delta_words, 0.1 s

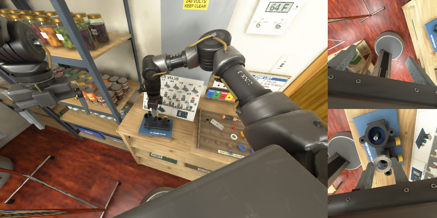R -51 506 438, 1 100 0, 18 0 98, 38. L -316 279 216, -7 99 -13, 82 13 56, 110. Head -20 48. Camera 1523, 0 74 67, 100 0 0

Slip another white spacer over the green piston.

R left 24 away 4 ccw 1 tipleft 1 close 5 L up 1
